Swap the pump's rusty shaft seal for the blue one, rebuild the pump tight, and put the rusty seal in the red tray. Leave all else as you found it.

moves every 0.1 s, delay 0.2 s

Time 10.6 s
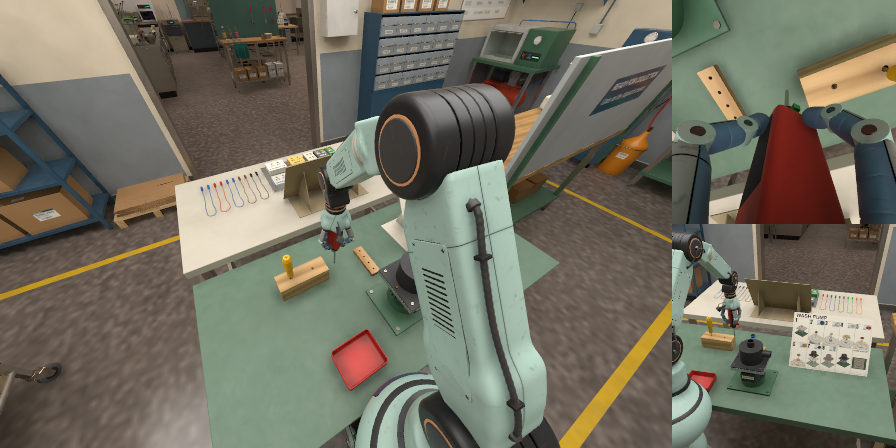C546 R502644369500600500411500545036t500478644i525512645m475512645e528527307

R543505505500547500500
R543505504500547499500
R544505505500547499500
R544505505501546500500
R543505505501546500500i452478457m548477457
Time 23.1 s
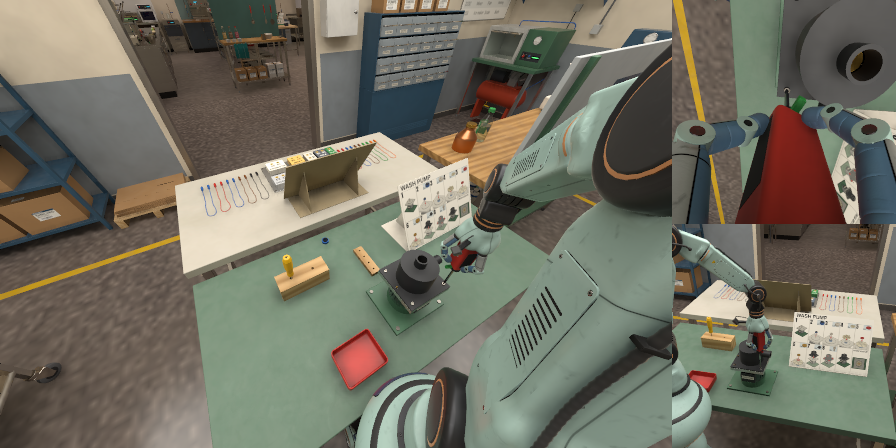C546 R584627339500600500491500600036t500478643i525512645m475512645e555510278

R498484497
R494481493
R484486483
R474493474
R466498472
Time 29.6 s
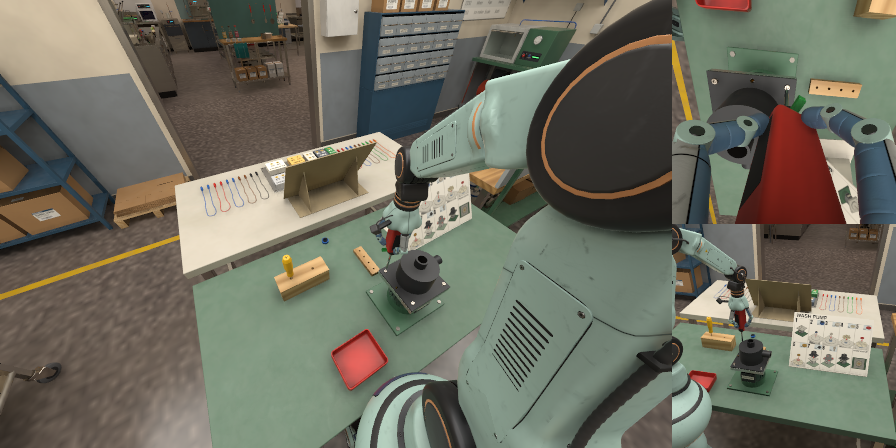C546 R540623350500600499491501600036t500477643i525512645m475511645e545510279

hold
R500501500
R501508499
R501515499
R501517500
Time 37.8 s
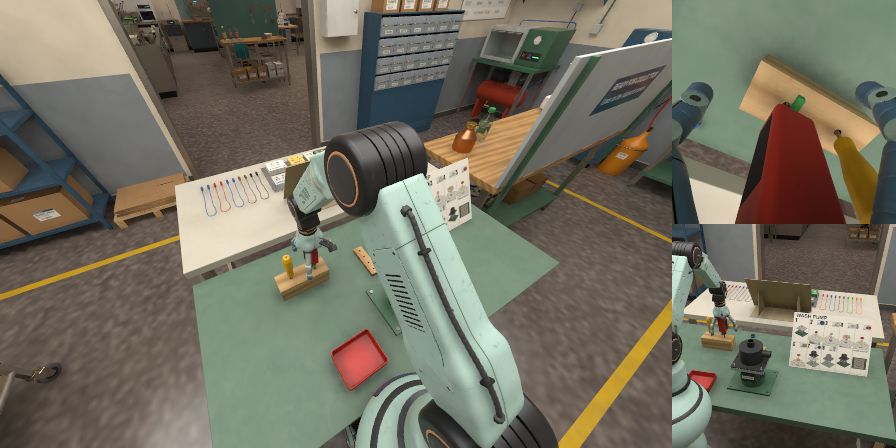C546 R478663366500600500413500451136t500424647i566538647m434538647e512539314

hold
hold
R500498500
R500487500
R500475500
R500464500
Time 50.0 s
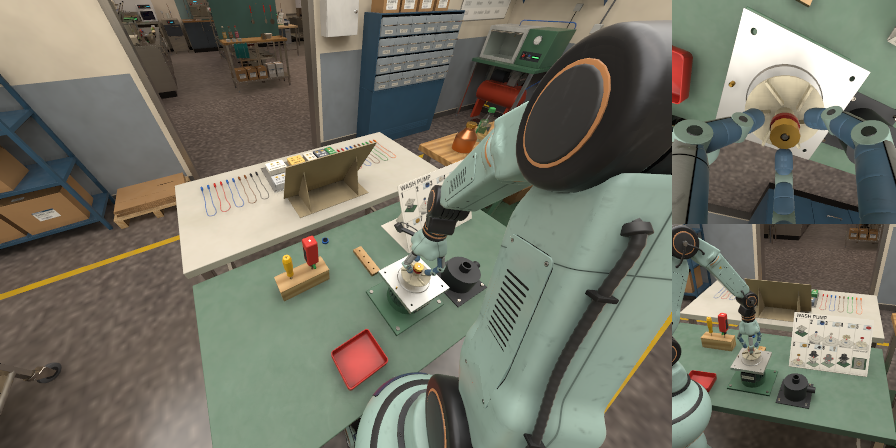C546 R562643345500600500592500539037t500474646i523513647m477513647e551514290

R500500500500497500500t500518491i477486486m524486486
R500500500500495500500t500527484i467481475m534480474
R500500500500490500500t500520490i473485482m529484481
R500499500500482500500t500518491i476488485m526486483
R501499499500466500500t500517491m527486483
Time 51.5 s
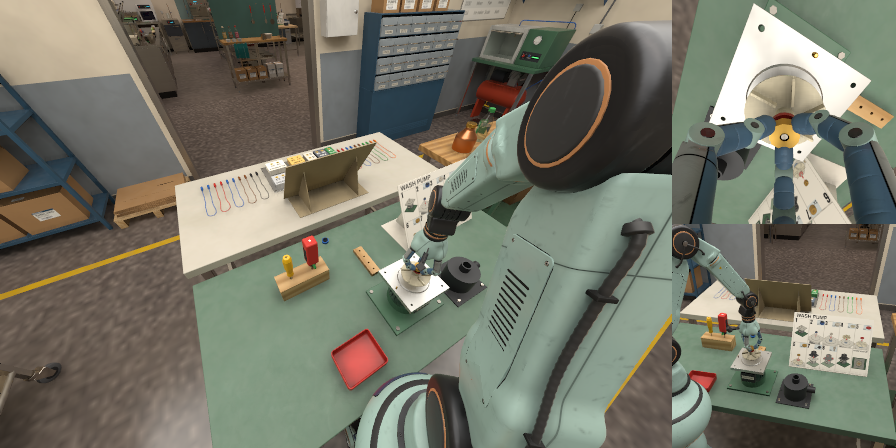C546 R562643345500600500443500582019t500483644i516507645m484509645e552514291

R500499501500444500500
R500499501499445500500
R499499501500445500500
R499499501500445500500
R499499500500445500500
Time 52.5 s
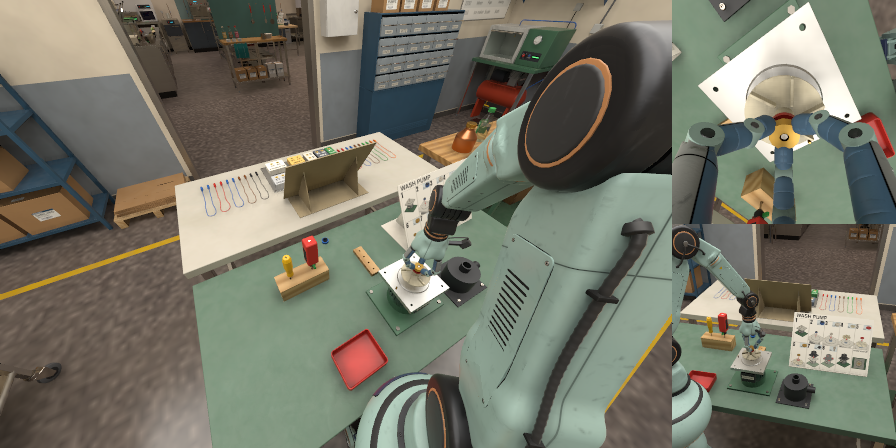C546 R562643345500600500453500412019t500483644i515507645m484509645e552514290

hold
R499499499500502500500t500519489i473488482m528484481
R499499499500504500500t500507497i490496495m510494495
R499499499500509500500t500499500i501500500m499500500
R499500500500517500500t500497500i502502500m497501500
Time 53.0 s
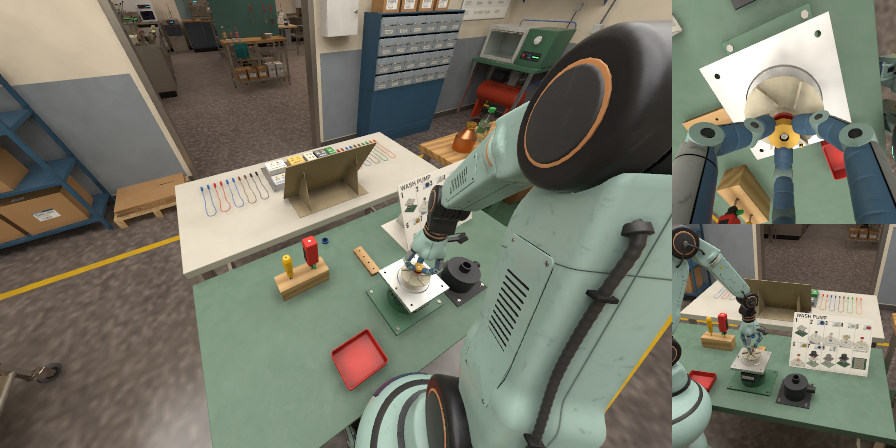C546 R562643345500600500462500407019t500483644i515508645m484509645e551514290

R499500500500534500500t500497500i502502500m497502500
R500500500500550500500m498501500
R500500500500557500500t500499500
R500500500500559500500i501501500m499501500
R500500500501559500500t500499500i502502500m499501500
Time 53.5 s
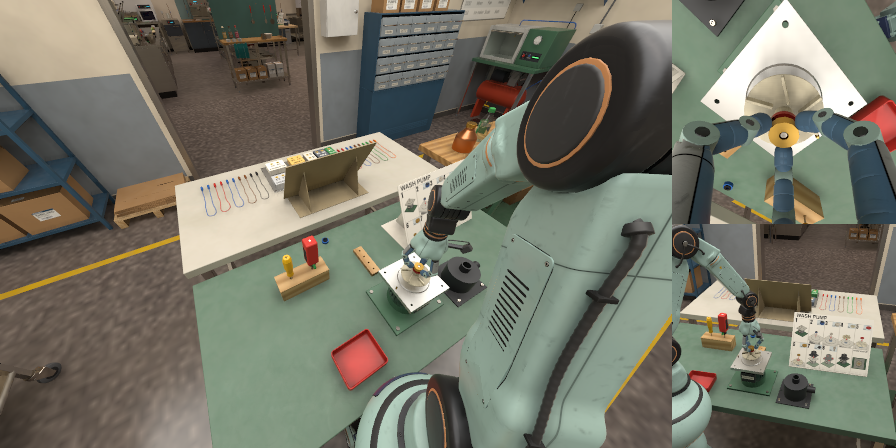C546 R562643345500600500422500437027t500479645i519509645m480511646e552514290

R500500500501559500500t500498501i502502501m498501501
R500500500500559500500t500498501i502502501
R500500500500559500500t500497501
R500500500501559500500i501501501m499501500
R500500500501559500500
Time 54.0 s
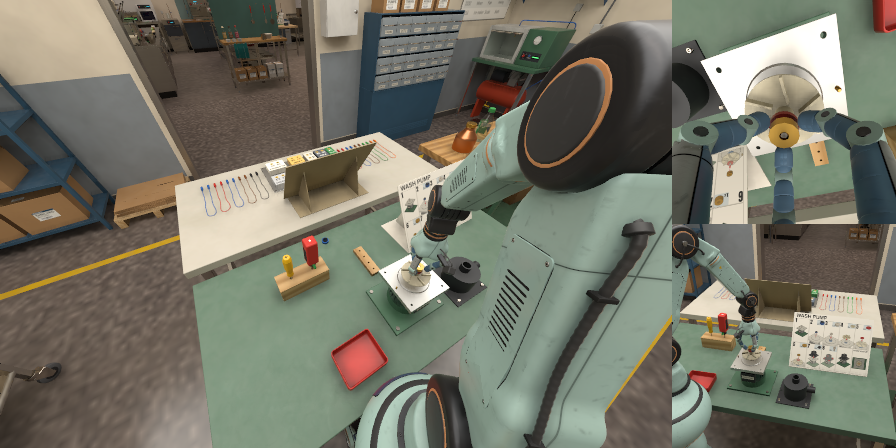C546 R562643345500600500409500541032t500477646i521511646m479512646e552514290

R500500500500559501500i501501500
R500500500500559501500
R500500500500559500500
R500500500501559500500
R500500500501559500500
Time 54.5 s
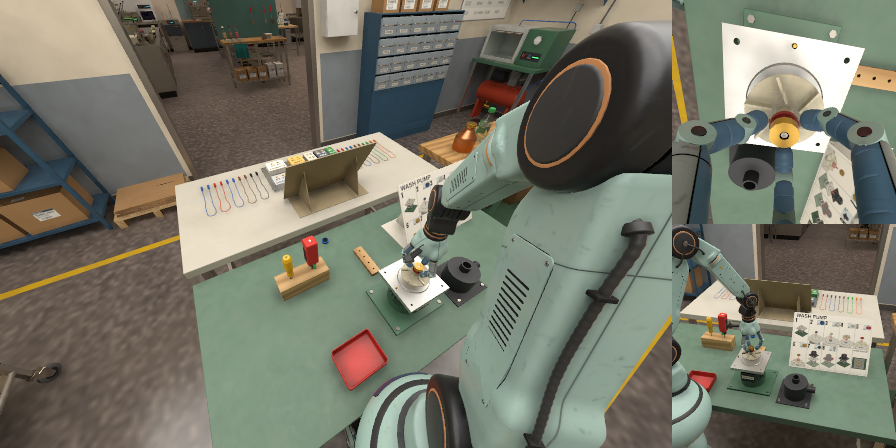C546 R562643345500600500496500600035t500475646i522513646m478513646e552514290

R500500500500559500500
R500500500500559500500
R500500500501559500500
R500500500501559500500
R500500500500559500500
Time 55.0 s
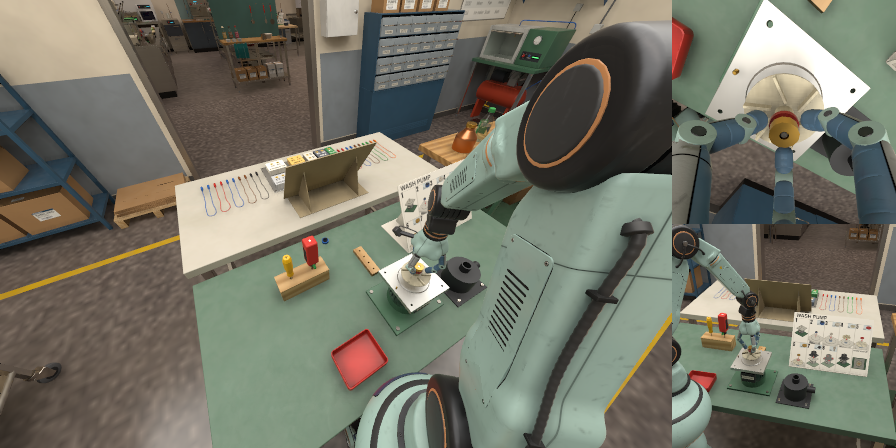C546 R562643345500600500588500548035t500475646i522513646m478513646e552514290

R500500500500559500500
R500500500501559500500
R500500500501559500500
R500500500500560500500
R500500500500559500500
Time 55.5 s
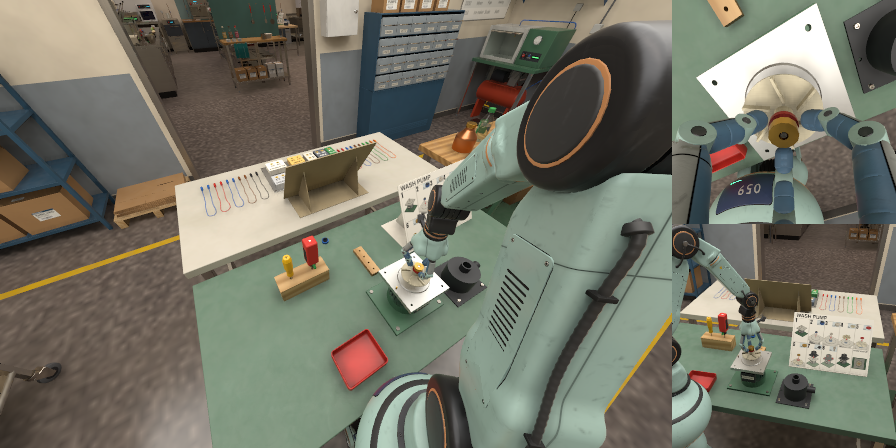C546 R562643345500600500582500443035t500475646i522513646m478513646e552514290

R500500500500554500500
R500500500500534500500
hold
R500500500500502500500
hold
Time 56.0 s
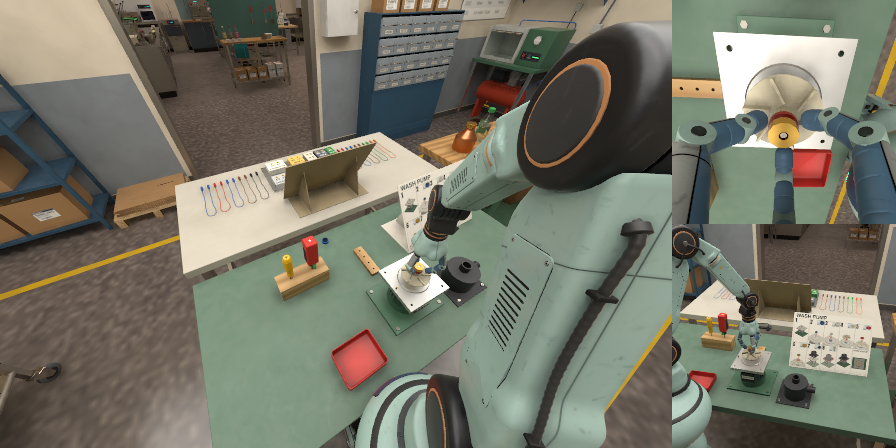C546 R562643345500600500500500400035t500475646i522513646m478513646e552514291

Rt500504500i496498500m504498500
R500500500500499500500
Rt500504500m504498500
R500500500500498500500t500504500i496498500m504498500
R500500500500496500500t500504500i496498500m504498500
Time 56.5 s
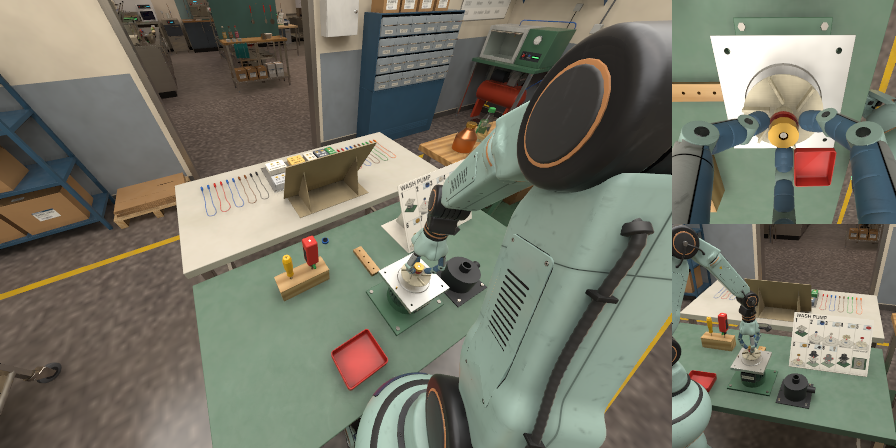C546 R562643345500600500499500400032t500477646i521512646m479512646e552514291

R500500500500490500500t500502499i497498498m504498498
R500500500500481500500t500506497i492495496m509494495
R500500500500465500500t500510495i487492493m514492492
R500499500500450500500
R500499500500443500500t500511495i487491493m514492493
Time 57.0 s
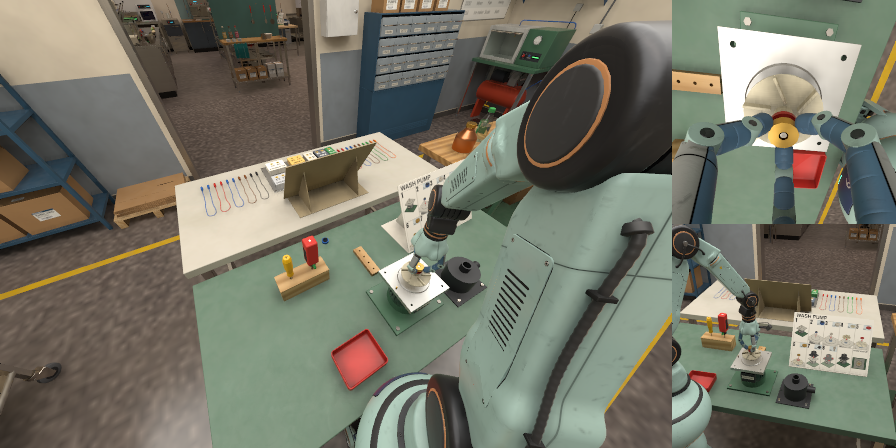C546 R562643345500600500515500401023t500480646i516510646m483510646e552514291

R500499500500442500500t500513494i486490491m516491491
R499499500500441500500t500514493i484488490m518490490
R499499500500441500500t500515493i483488489m519489489
R500499500499441500500i483487489
R500499500499442500500
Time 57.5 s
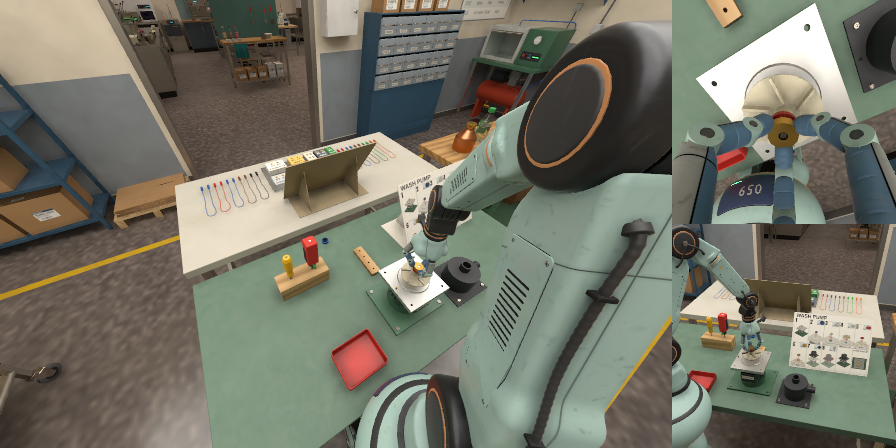C546 R562643345500600500592500461021t500481645i515510645m484509646e552514290

R500499500500442500500
R500499500500441500500
R499499499500441500500
R500499499499442500500
R500499499499441500500
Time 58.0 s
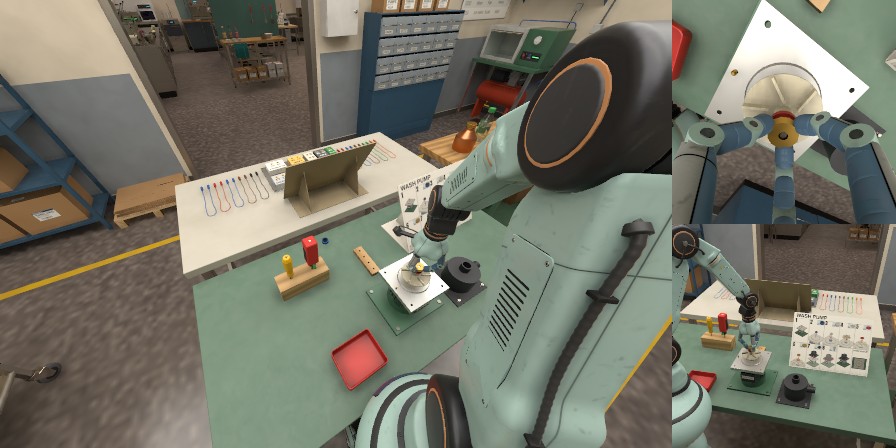C546 R562643346500600500576500565021t500481646i515510645m485509645e552514290

R500499499500442500500
R500499499500441500500
R500499499500441500500
R500499499499441500500
R500499499499441499500i484487489m517488489
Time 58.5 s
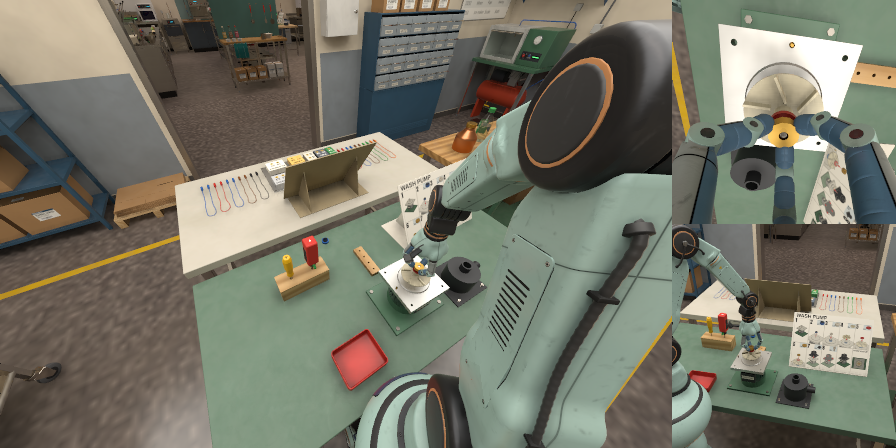C546 R562643345500600500477500597020t500481646i515510645m485510646e552514290

R500499500500441499500
R500499500500441500500
R501499500500441500500
R501499500500441500500
R501499500500442500500
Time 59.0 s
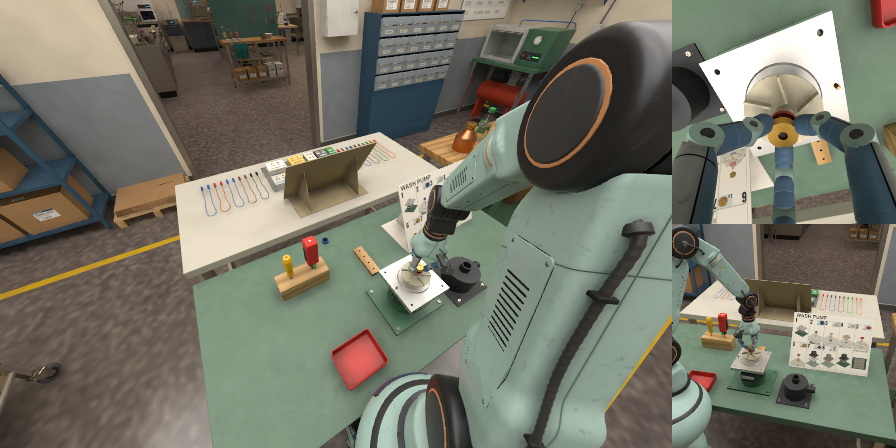C546 R562643345500600500403500523021t500481646i515509645m484509646e552514290

R501499500500441500500
R501499500500441500500
R500499500500445499500
R500499501500466499500t500515492i485486490
R500499501500487500500
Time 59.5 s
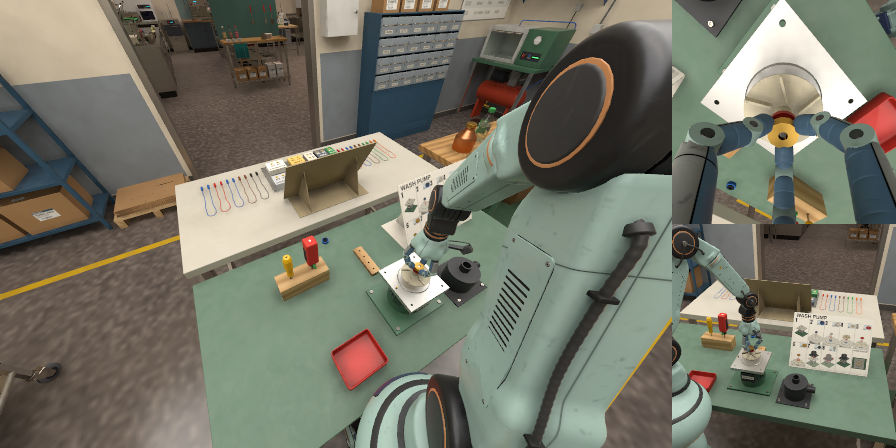C546 R562643345499600500436500423021t500481646i515509645m484509646e552514290

hold
hold
R500499501500502500500t500512495i488490493m513491493
R500499500500504500500t500504498i496496498m505497498
R500499500500508500500t500499500i501500500m499500500
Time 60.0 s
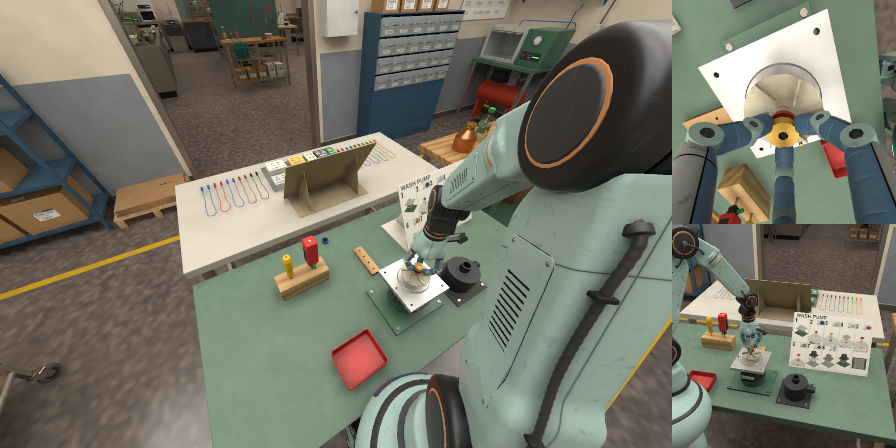C546 R562643345500600500462500407021t500481645i516509645m485509645e552514290

R501499500500516500500t500497500i502502500m497501500
R501500501500534500500t500496500i503502500m496501500
R500500500500551500500
R500500500500558500500t500499500
R500500500500559500500t500499500i502501500m498501500
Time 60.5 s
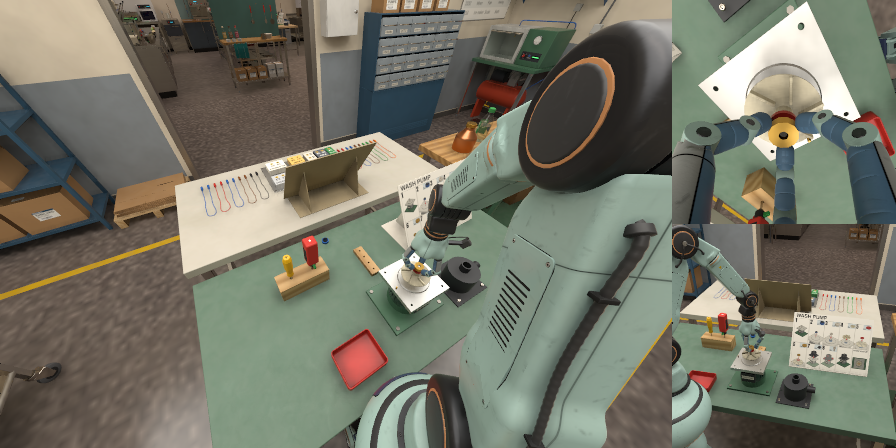C546 R562643345500600500437500422027t500478646i518510646m482512646e552514290

R500500500500558500500t500498500i502502500m498501500
R500500500501559500500m498501500
R500500500501559500500t500499501
R500500500500559500500t500499501
R500500500500559500500i501500501
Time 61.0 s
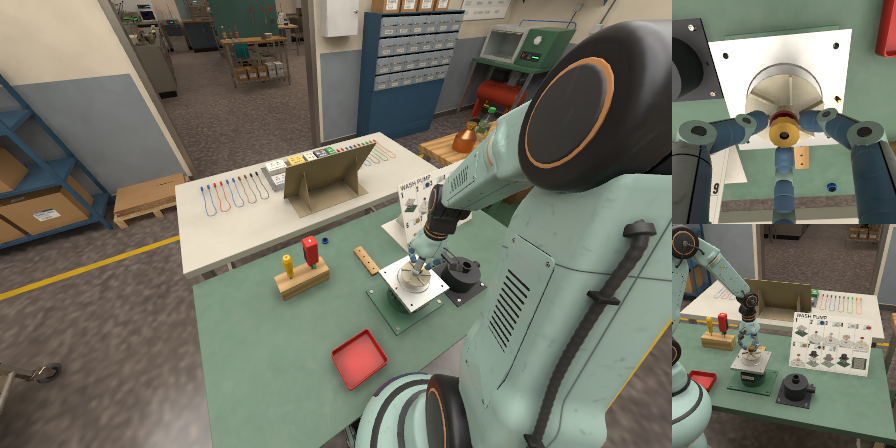C546 R562643345500600500402500520033t500475646i521512646m479512646e552514290

R500500500500560500500
R500500500500560500500
R500500500501559500500
R500500500501559500500
R500500500500559501500
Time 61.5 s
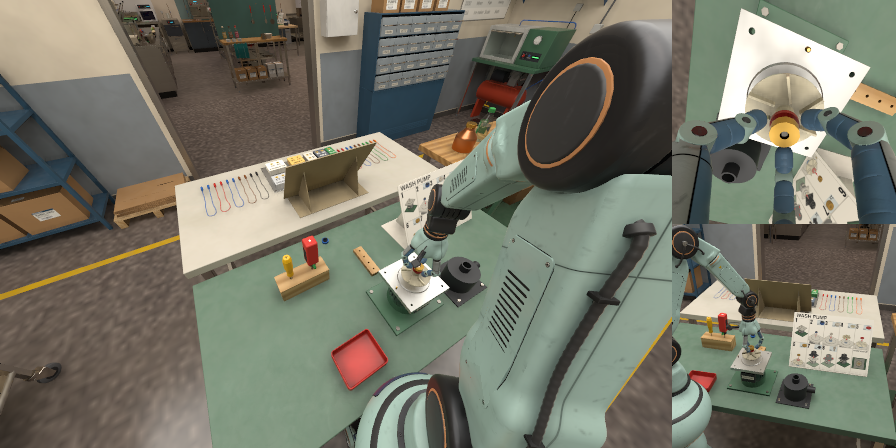C546 R562643345500600500475500597035t500474647i523513647m478513646e552514290

R500500500500559501500
R500500500501558500500
R500500500501558500500
R500500500500559500500
R500500500500559500500
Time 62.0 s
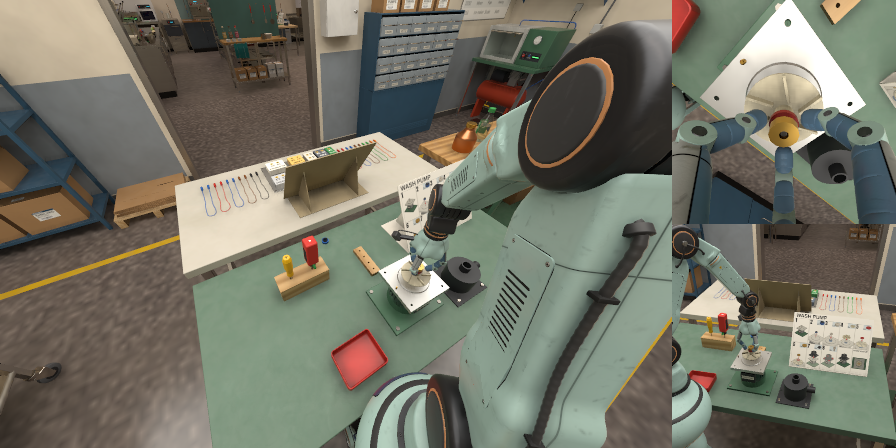C546 R562643345500600500576500565035t500474647i523513647m478513646e552514290

R500500500500559500500
R500500500501559500500
R500500500501559500500
R500500500500559500500
R500500500500559500500
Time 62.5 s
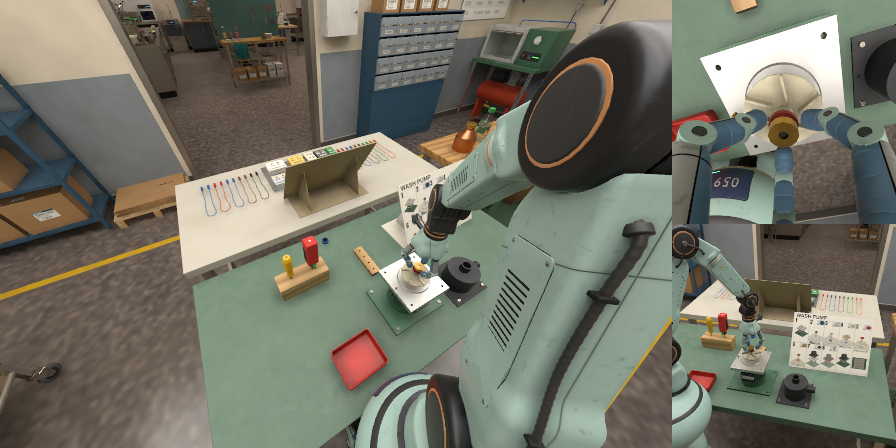C546 R562643345500600500592500461035t500474647i523513647m478513646e552514290

R500500500500559500500
R499500500500555500500
R500500500500534500500
R500500500500513500500
hold
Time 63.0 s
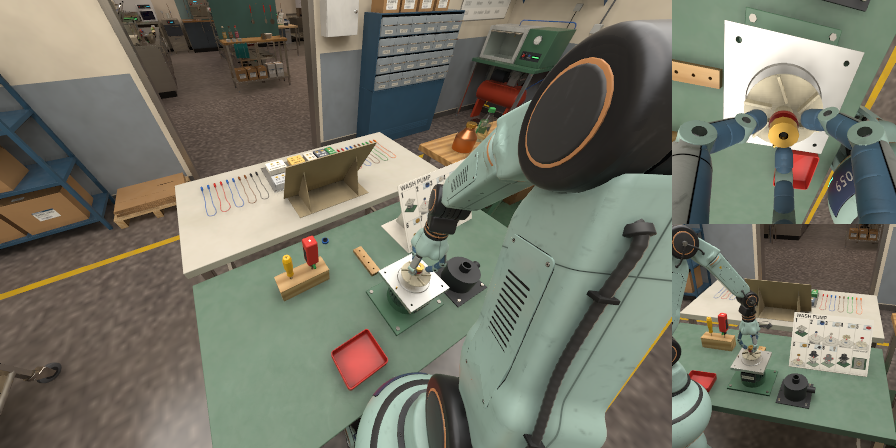C546 R562643345500600500510500400035t500474647i523513647m478513646e552514290

hold
Rt500506500i495497500m503498501
R500500500500498500500
R500500500500497500500t500506500i495497500m504498501
R500500500500496500500t500504500i496498500m505497500
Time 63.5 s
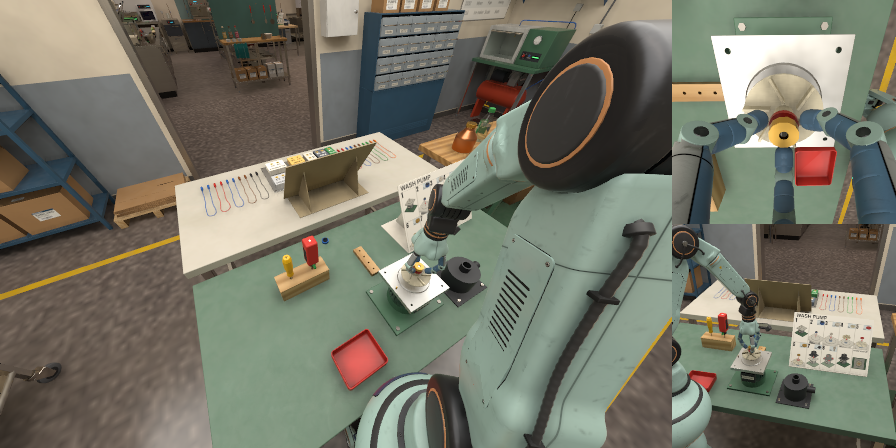C546 R562643345500600500498500400031t500477647i521512647m479512647e552514290

R500500500500491500500t500505498i494497497m506497497
R500500500500482500500t500511495i487493493m513493493
R500500500500465500500t500516491i481488487m519489487
R500500499500450500500t500516492i481488488m520490488
R500499499500443500500i482487488
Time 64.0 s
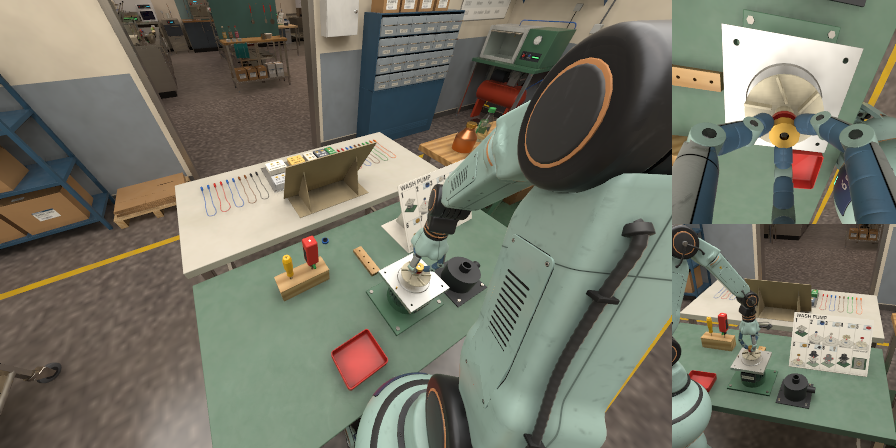C546 R562643345500600500521500402022t500481646i516510646m483509646e552514290

R500499500500441500500t500515492m520492489
R500499500500442500500
R500499500500442500500
R500499500500441500500
R500499500499441500500
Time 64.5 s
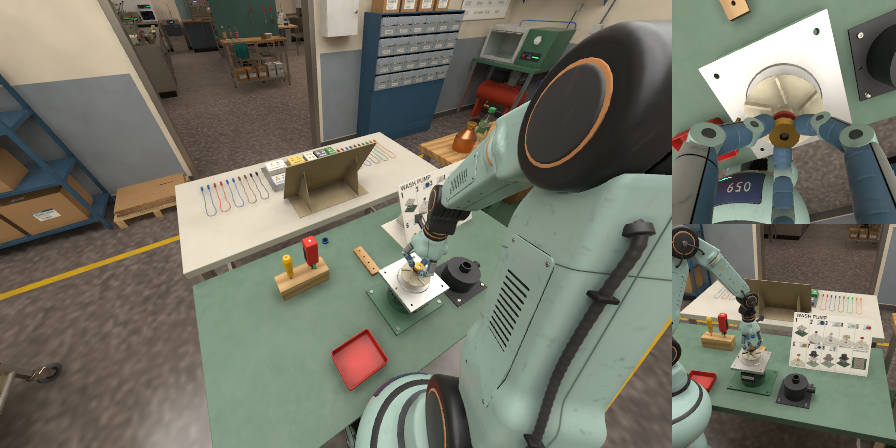C546 R562643345500600500596500471021t500482646i515510646m483508646e552514290

R501499500499441500500
R500499500500441500500
R500499500500441500500
R500499500500441500500i483487488m520493489
R500499500500442500500
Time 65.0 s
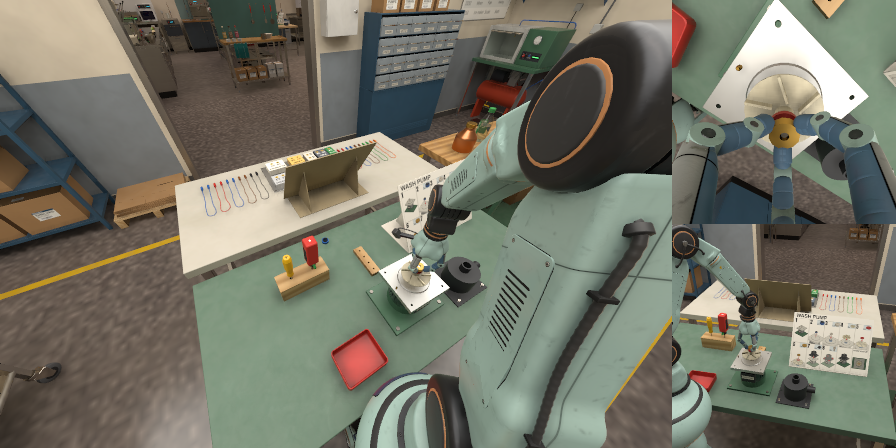C546 R562643345500600500568500573021t500482646i515510646m483508646e552514290

R500499500500442500500
R500499500500442500500
R500499500499441499500
R500498500499441499500
R500499500500440500500
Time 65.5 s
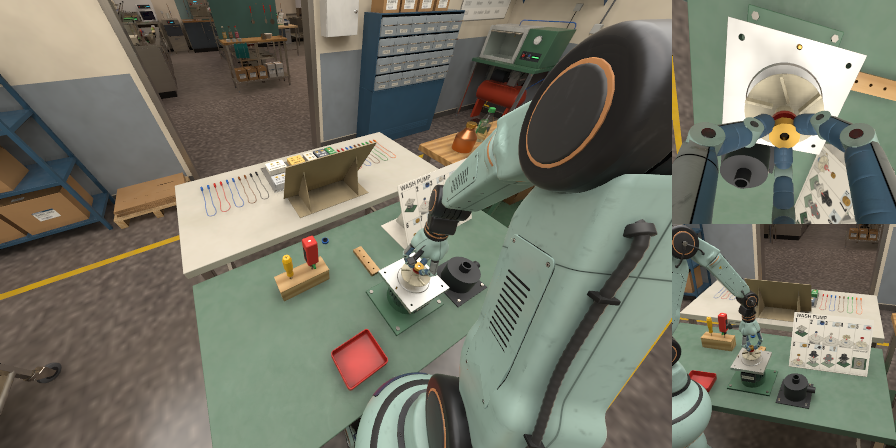C546 R562643345500600500467500594021t500482646i516509645m484509646e552514290

R500499500500441500500
R499498500500442500500
R499499500499441500500
R500499500500441500500
R500498499500441500500
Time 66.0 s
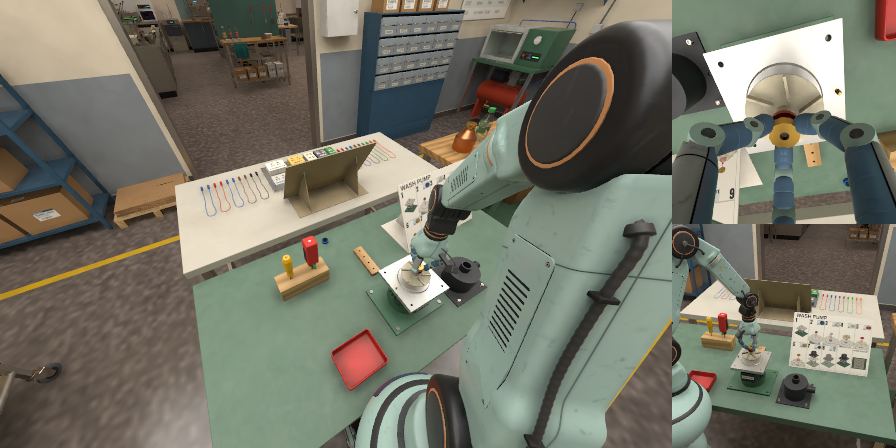C546 R562643345500600500401500513021t500482646i516509645m484509645e552514290

R500498499500441500500
R500499499500441500500
R500499499500445500500
R500498499500466499500
R500499499500488500500
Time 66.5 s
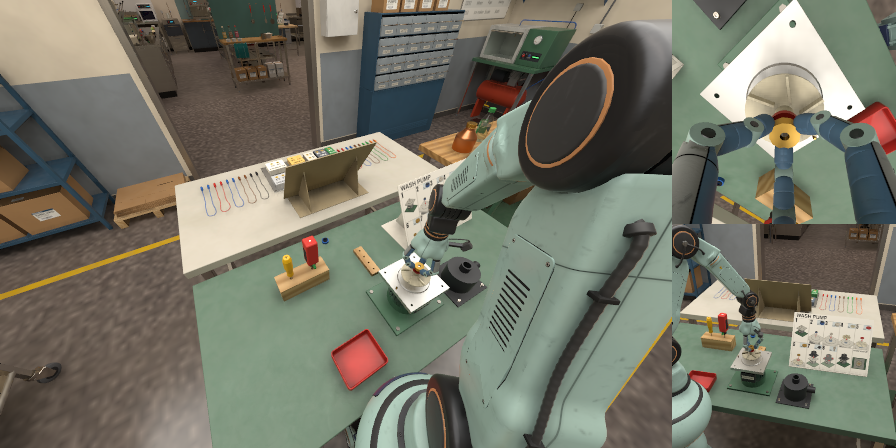C546 R562643345500600500444500417021t500482646i516509645m484509645e552514290

R500499499500498500500
hold
hold
R500499499500501500500t500512495i486489492m515495493
R500499499500503500500t500504499i495496498m505498498
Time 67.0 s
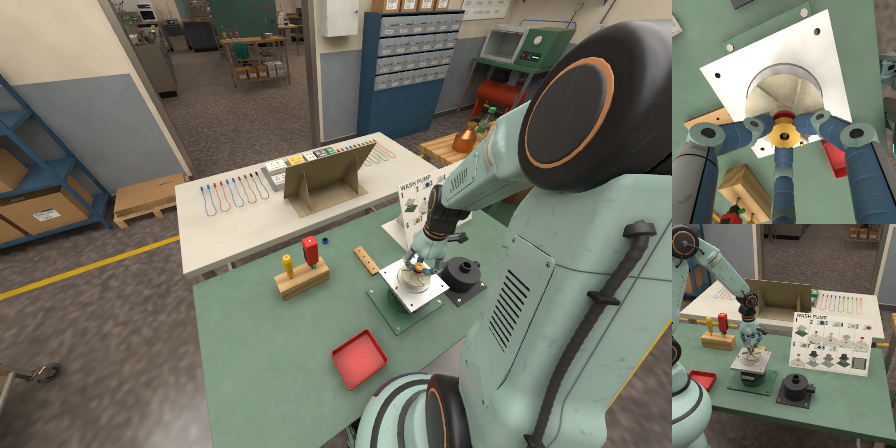C546 R562643345500600500462500408021t500482646i516509645m484509645e552514290

R500498499500508500500t500499500i501501500m499500500
R500499500500516500500t500497500i502502500m497502500
R500500500500534500500t500497499i503503500m496502500
R500500500500550500500
R500500500500557500500m498501500
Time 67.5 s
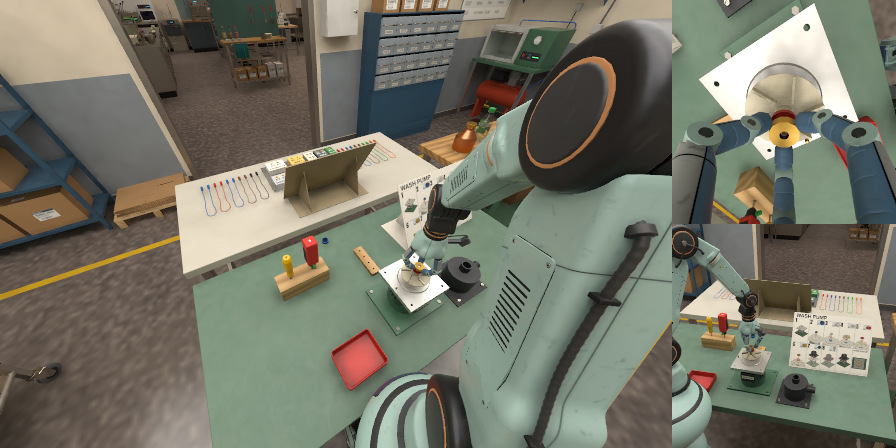C546 R562643345500600500444500417026t500479646i519510646m482510646e551514290

R500500500500559500500t500498500i502501500m499501500
R500500500501560500500m498501500
R500500500501559500500t500498501
R500500500500559500500m499501501
R500500500500559500500i501501501m499501501
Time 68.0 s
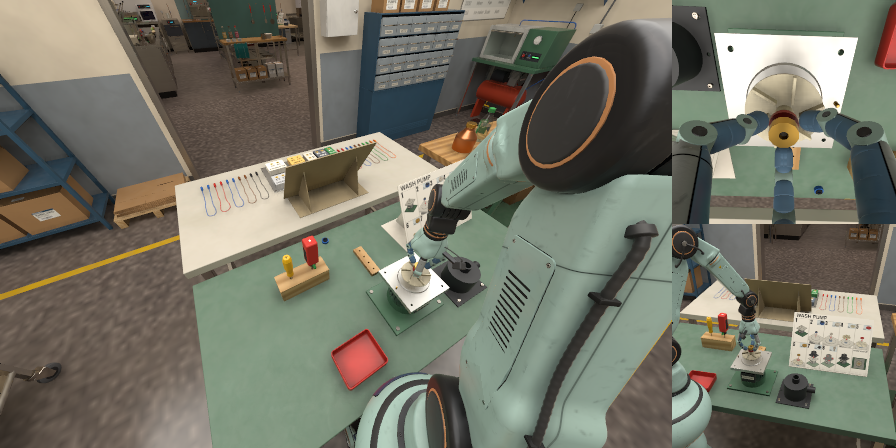C546 R562643345500600500400500510033t500476646i521512646m479512646e551514290

R500500501500559500500t500499500
R500500500501559501500
R500500500501559500500
R500500500500560500500
R500500500500559500500
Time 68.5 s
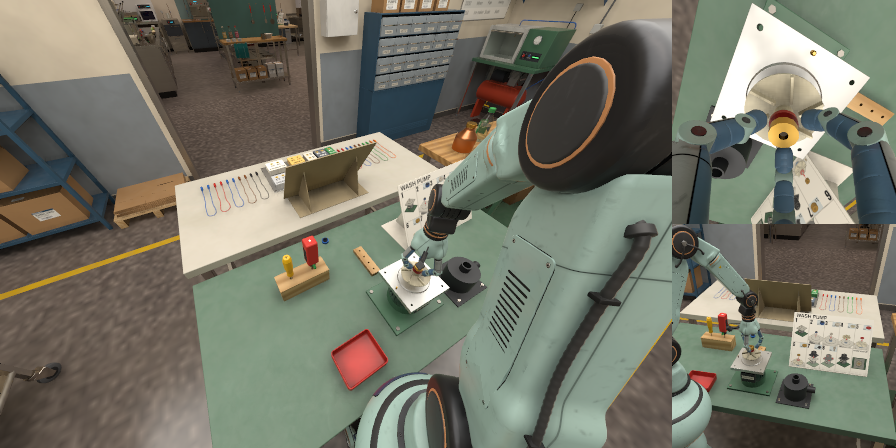C546 R562643345500600500464500593036t500474647i522513647m477513647e552514290

R500500500501558500500
R500500500501558500500
R500500500500559501500
R500500500500559501500
R500500500501560500500
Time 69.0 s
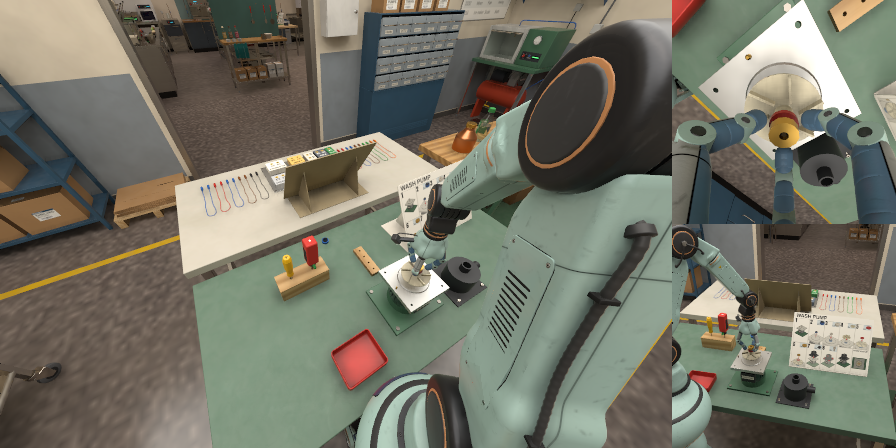C546 R562643345500600500567500574036t500474646i522513647m477513647e551514290

R500500500501559500500
R500499500500559500500
R500500500500559500500
R500500500500558500500
R500500500500558500500
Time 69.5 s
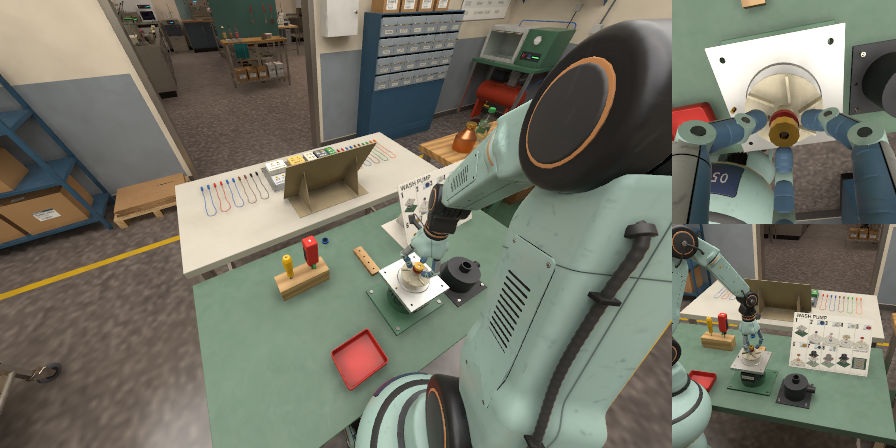C546 R562642345500600500596500472036t500474646i522513647m477513647e552514290

R500500500500559500500
R500500500501559500500
R500500500501555500500
R500500500500535500500
hold
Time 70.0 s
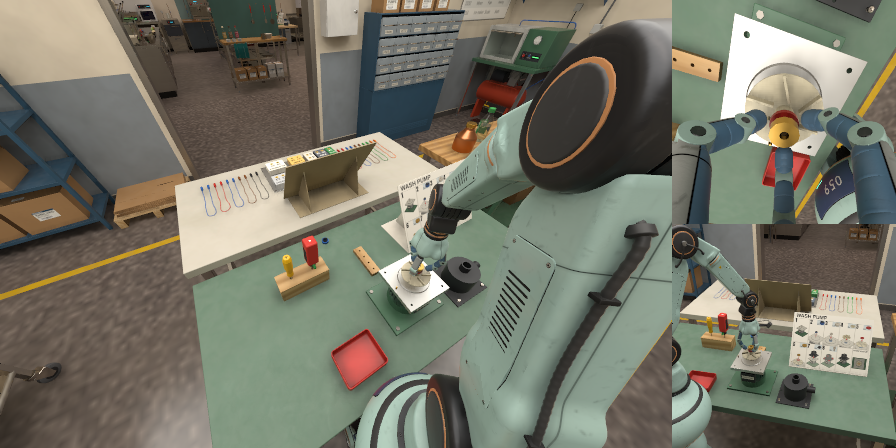C546 R562642345500600500519500402036t500474646i522513647m477513647e552514290

hold
hold
Rt500505500i495497500m505497500
R500500500500499500500
R500500500500498500500t500505500i495497500m505497500
R500500500500496500500t500505500i496497499m504498499
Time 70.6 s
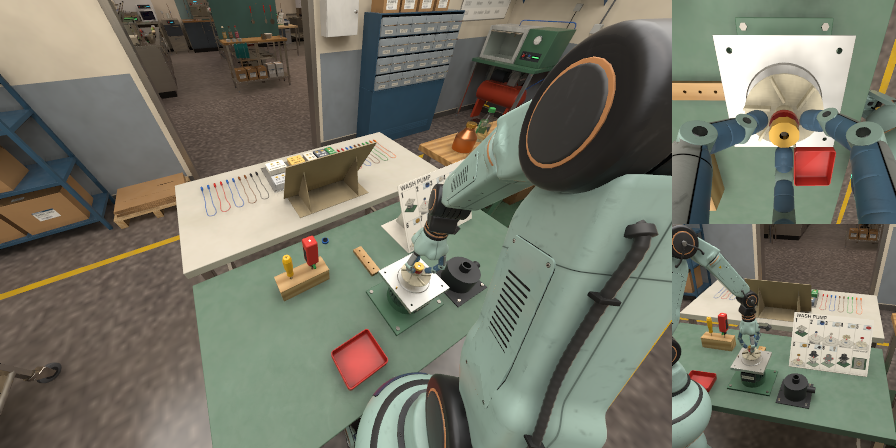C546 R562643345500600500499500400031t500476647i520512647m479512647e552514290

R500500500500490500500t500502499i496497498m504498498
R500500500500482500500t500507497i489494495m510494495
R500500500500465500500t500511494i484490491m515491491
R500500500500450500500m515492492
R500499500500443500500t500511495m516492492
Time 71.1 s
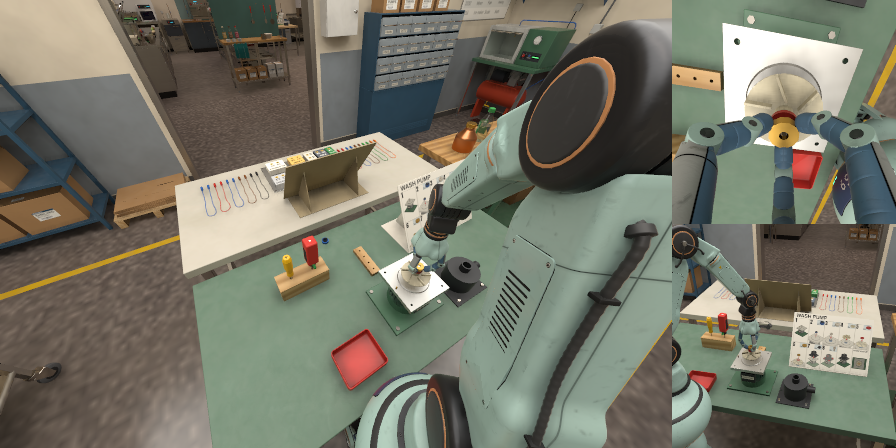C546 R562643345500600500522500402022t500481646i516510647m483509646e552514290

R499499500500442500500t500512494i483490490m518491490
R499499500500441500500t500514493i481489489m520490489
R500499500500441500500i480488488m520490488
R500499500500441500500t500514493
R500499499499441500500
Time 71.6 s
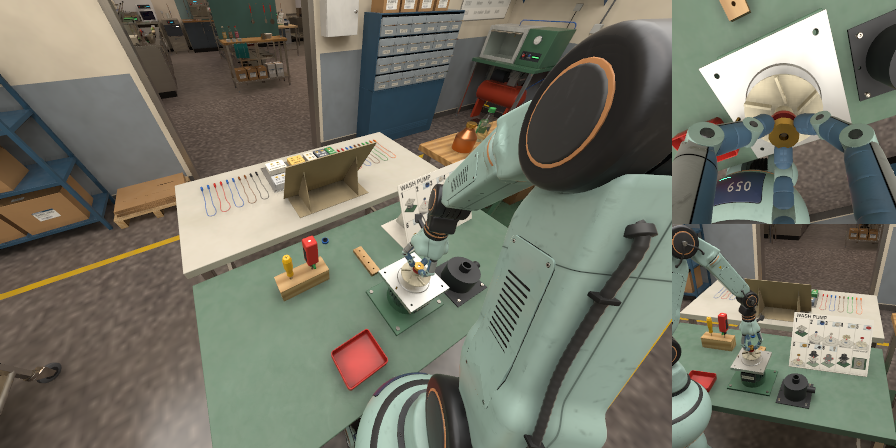C546 R562643345500600500596500472021t500482645i516509646m484509646e551514290

R500499499499441499500
R500499499500441500500
R500499499500441500500
R500499500500442500500
R500499500499442500500
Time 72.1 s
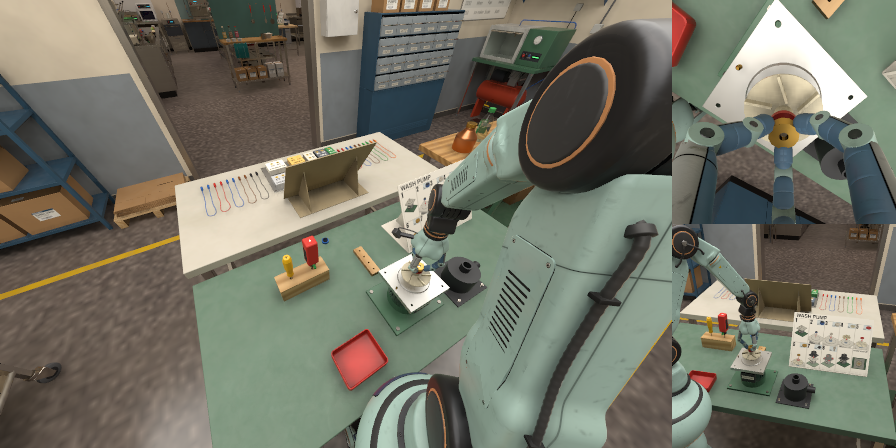C546 R562643345500600500568500573021t500482645i516509646m484509646e552514290

R500499500499441500500
R500499500500441500500
R501499500500441500500
R501499500500441500500
R500499500500441500500
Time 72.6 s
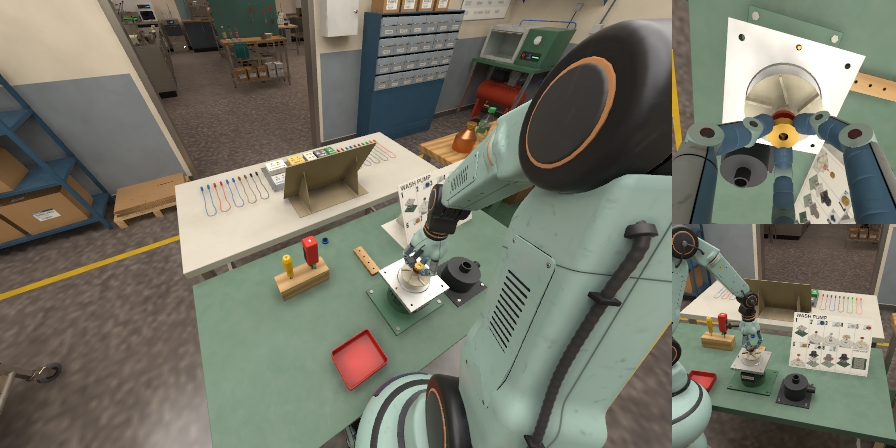C546 R562643345500600500466500594021t500481645i516509646m484509646e552514290

R500499500500441499500
R500499500500441499500
R500499501499442500500
R500499501499441500500
R500499500500441500500
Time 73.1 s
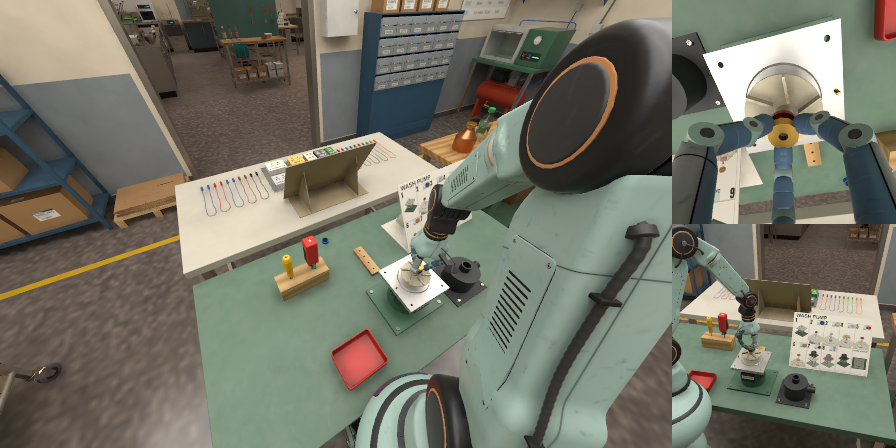C546 R562642345500600500401500513021t500481645i516509646m484509646e551514290

R500499500500441500500
R500499501500441500500
R500499500500445500500
R500499500500466500500
R499499500500488500500
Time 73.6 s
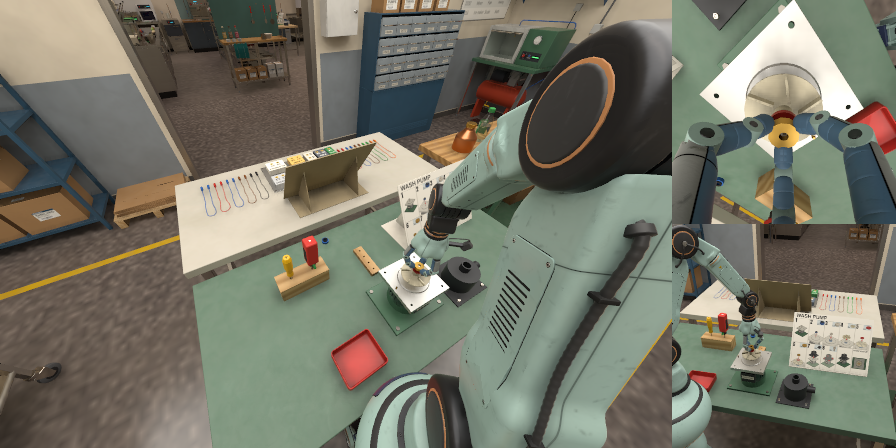C546 R562642345500600500444499417021t500482645i516509646m484509646e552514290

Rt500512495i483491491m517492491
Rt500510496i485492492m515493493
Rt500508496i488494494m512494494
R500499500500501500500t500503498i496498498m504498498
R500499500500503500500t500499500i501500500m499500500
R500499500500508500500t500497500i502501500m498502500
